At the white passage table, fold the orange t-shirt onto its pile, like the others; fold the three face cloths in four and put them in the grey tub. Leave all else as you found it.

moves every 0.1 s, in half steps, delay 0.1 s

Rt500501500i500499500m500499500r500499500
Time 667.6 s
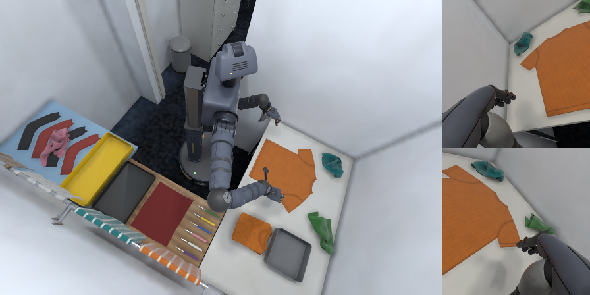C568 R608790294500600500599500487096t515488623i521606624m504606625r487607622l472604602e523696271 L612779409500600500401500513096t515512623i521394624m504394625r487393622l472396602e555792451

R499500508500498500500t500509501i500491501m500491500r500491500l500493504
R497500520500494500500t500512501i500487501m500488500r500488500l500491505
R494498534500488500500t500513501i500487501m500488500r500488500l501491504
R490498550500482500500t500506500i500495500m500495500r500495500l501496502
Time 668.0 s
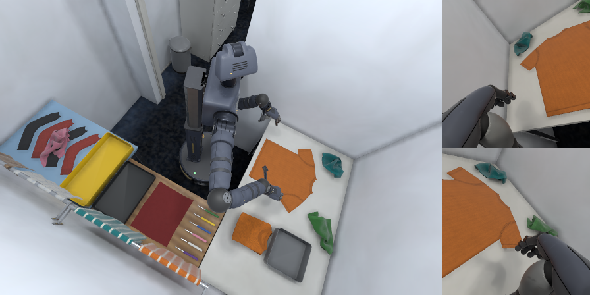C568 R608790297500600500600500490082t515498624i521594625m504596625r487596622l472597606e523697271 L612779409500600500401500513096t515512623i521394624m504394625r487393622l472396602e555792451

R489498564500478500500t500504500i500497500m500495500r500495500l500498501
R488498572500474500500t500505500m500498500l500497501
R487498576500472500500t500514500i500493500m500496500
R486498578500472500500t500505500i500498500m500499500
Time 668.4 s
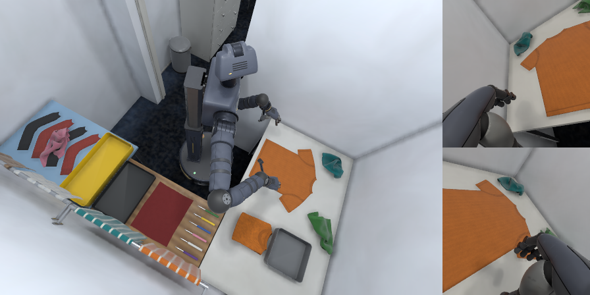C568 R605789311500600500600500508069t515506624i521589626m504591625r488590622l472592608e523700270 L612779409500600500401500513096t515512623i521394624m504394625r487393622l472396602e555792451

R485498580500472500500t500496500i500501500m500499500
R485498580502470501500l500499501
R486498578502472501500
R486496578500472500500l500500501
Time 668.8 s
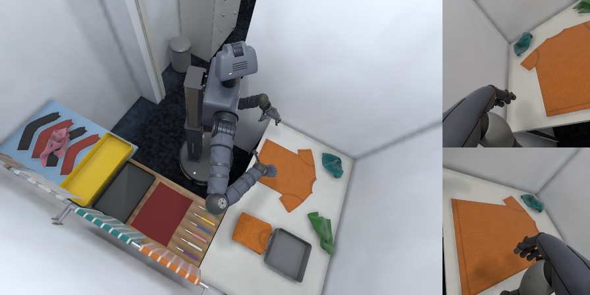C568 R602789328500600500595500530069t515505625i521589626m504589625r488590622l472591608e522714269 L612779409500600500401500513096t515512623i521394624m504394625r487393622l472396602e555792451

R486496578500472500500l500501500
R488498579500472500500
R489498575500472500500
R488498566500476500500
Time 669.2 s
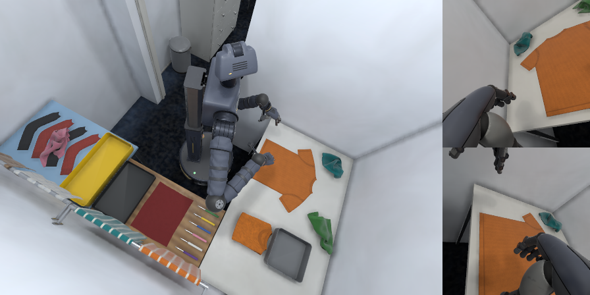C568 R599788346500600500587500549070t515504625i521589626m504589625r488590622l472591608e523738274 L612779409500600500401500513096t515512623i521394624m504394625r487393622l472396602e555792451

R489498552500482500500
R495500537502488501500
R499500521502492501500
hold
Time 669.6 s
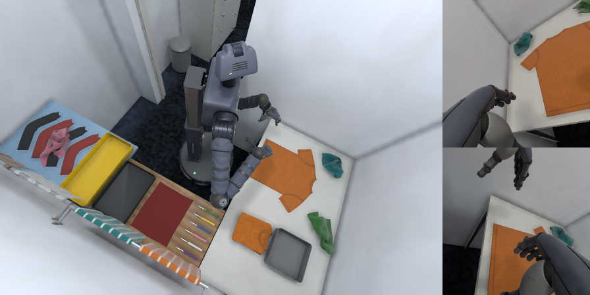C568 R597788356500600500580500560070t515504625i521589626m504589625r488590622l472592608e529750278 L612779409500600500401500513096t515512623i521394624m504394625r487393622l472396602e555792451

R499500502
hold
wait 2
Re496508505
Re487530519
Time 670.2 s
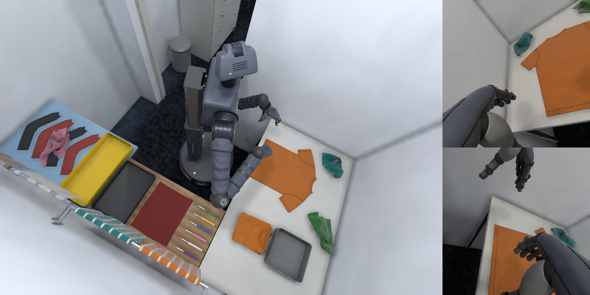C568 R597788356500600500579500561070t515504625i521589626m504589625r488590622l472592608e529751279 L612779409500600500401500513096t515512623i521394624m504394625r487393622l472396602e555792451

Re480552531
Re478562541
Re479566550
Re481566557
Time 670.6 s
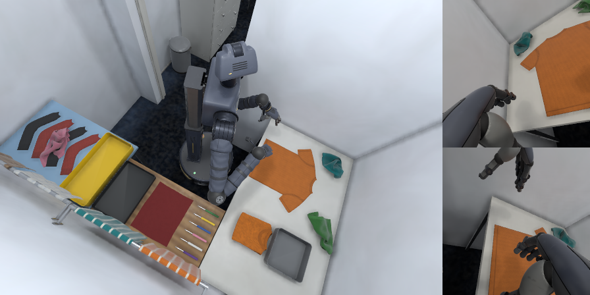C568 R597788356500600500579500561070t515504625i521589626m504589625r488590622l472592608e526760285 L612779409500600500401500513096t515512623i521394624m504394625r487393622l472396602e555792451

Re483564564
Re485562569
R500500500e490560573
Re494556579
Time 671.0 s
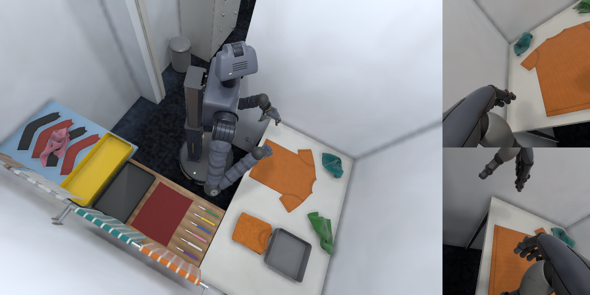C568 R597788356500600500580500561070t515504625i521589626m504589625r488590622l472592608e521774299 L612779409500600500401500513096t515512623i521394624m504394625r487393622l472396602e555792451

Re497550582
Re501532556
hold
hold
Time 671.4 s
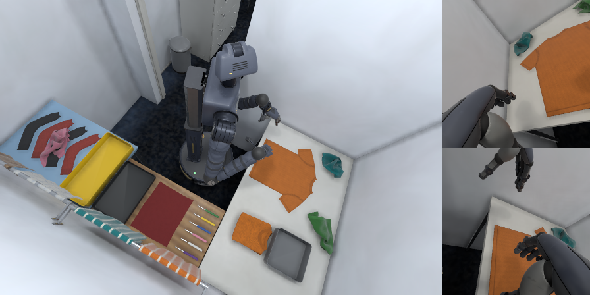C568 R597788356500600500580500561070t515504625i521589626m504589625r488590622l472592608e520785315 L612779409500600500401500513096t515512623i521394624m504394625r487393622l472396602e555792451

hold
B500500498
B500500492
B500500482
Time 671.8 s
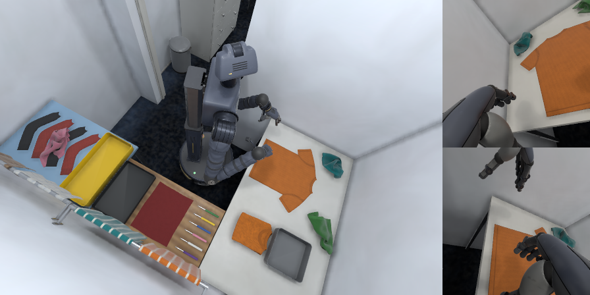C568 R597788356500600500580500561070t515504625i521589626m504589625r488590622l472592608e520785315 L612779409500600500401500513096t515512623i521394624m504394625r487393622l472396602e555792451

B500500472
R499500497 B500500462
B500500454
B500500447
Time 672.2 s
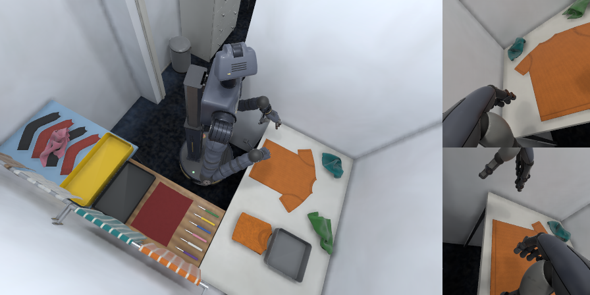C568 R593788350500600500584500554070t515504625i521589626m504589625r488590622l472592608e513785315 L612779401500600500402500521096t515512623i521394624m504394625r487393622l472396602e558792447

B500500440
L499500497 B500500434
R498500499 B500500429
B500500425
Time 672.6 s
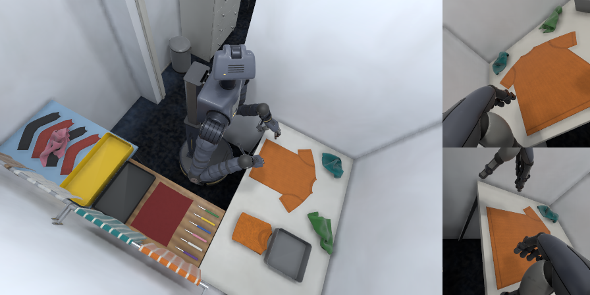C568 R581788338500600500593500538070t515504625i521589626m504589625r488590622l472592608e495785317 L608779385500600500408500539096t515512623i521394624m504394625r487393622l472396602e565792439

B500500422
R500500500 B500500421
B500500421
B500500422
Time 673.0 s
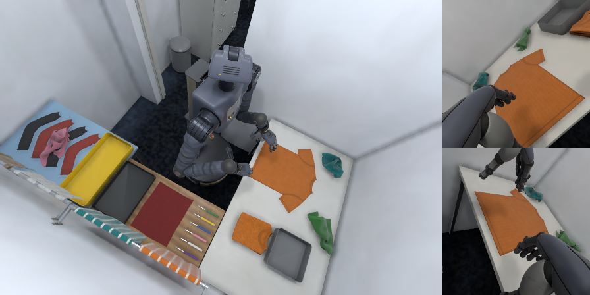C568 R562788325500600500599500515070t515504625i521589626m504589625r488590622l472592608e474785325 L600779364500600500419500559096t515512623i521394624m504394625r487393622l472396602e570792428

B500500425
B500500428
B500500433
B500500439
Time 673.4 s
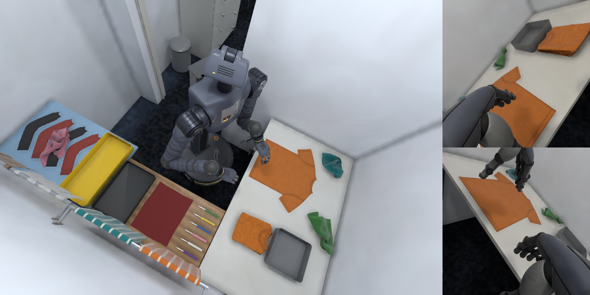C568 R541788317500600500600500492070t515504625i521589626m504589625r488590622l472592608e456785338 L587779346500600500435500576096t515512623i521394624m504394625r487393622l472396602e573792415

B500500446
B500500453
L502500501 B500500462
R502500501 B500500471
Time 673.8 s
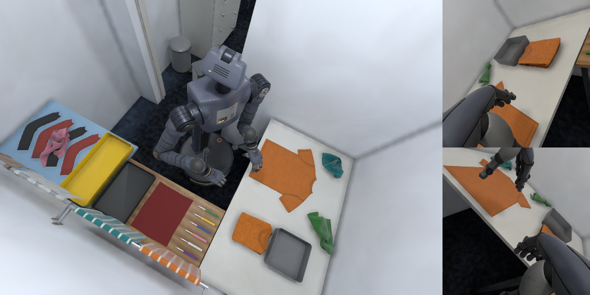C568 R525788315500600500597500475070t515504625i521589626m504589625r488590622l472592608e444785350 L575779335500600500449500586096t515512623i521394624m504394625r487393622l472396602e573792406

B500500481
L502500501 B500500491
R502498501 L503500503 B505500498
B516500500
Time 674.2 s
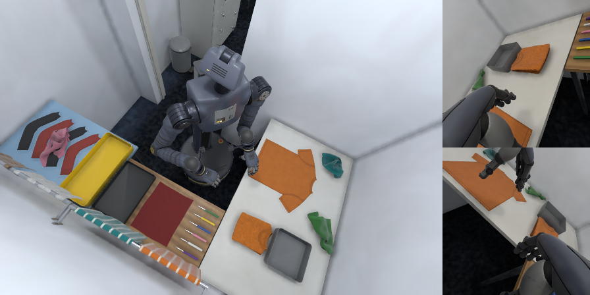C568 R519788314500600500595500469070t515504625i521589626m504589625r488590622l472592608e441785355 L570779332500600500455500589096t515512623i521394624m504394625r487393622l472396602e573792402

B531500501
B544500501
L504504489 B553500501
B556500500
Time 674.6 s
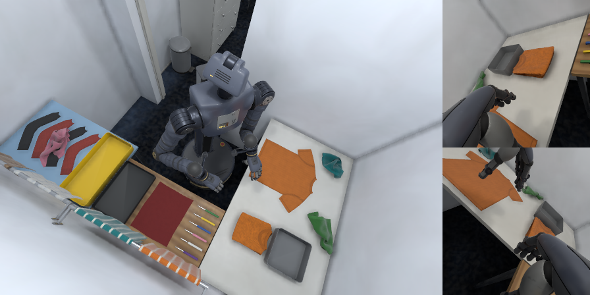C568 R524788304500600500595500469070t515504625i521589626m504589625r488590622l472592608e446785344 L576778322500600500455501589096t515512623i521394624m504394625r487393622l472396602e579792392

B553500500
B545500500
B534500501
B520500500
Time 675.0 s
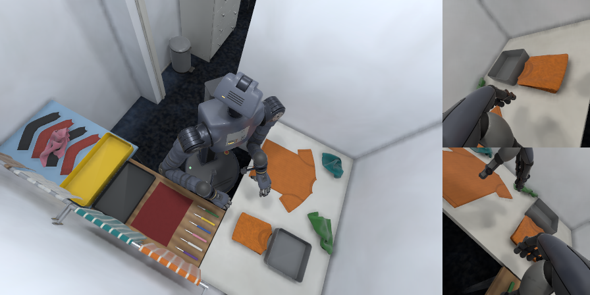C568 R535788282500600501595500469070t515504625i521589626m504589625r488590622l472592608e457785323 L587779300500600500455500589096t515512623i521394624m504394625r487393622l472396602e589792371

R498498506
hold
hold
hold
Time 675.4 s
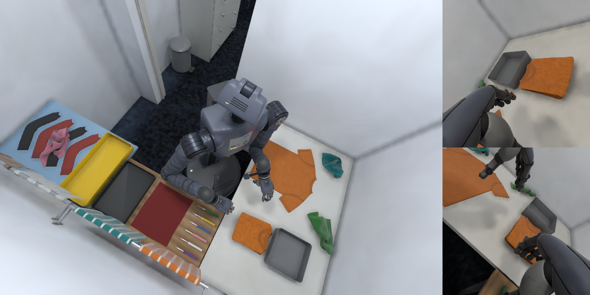C568 R537788278500600500595500469070t515504625i521589626m504589625r488590622l472592608e459785318 L589779296500600500455500589096t515512623i521394624m504394625r487393622l472396602e591792366

hold
hold
hold
hold
